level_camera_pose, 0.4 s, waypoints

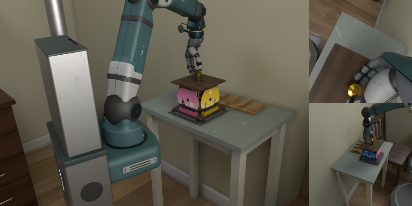R 157 374 1201, 22 80 -56, -28 60 75, 35, tips 15 22 124, 24 72 125, 6 72 125. Base. Camera 565, -2 39 92, 100 6 0
R539594550522580444472560575035t500500500i500500500m500500500 B500500500

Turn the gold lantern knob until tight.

R538594549556580479425560528036t500499500
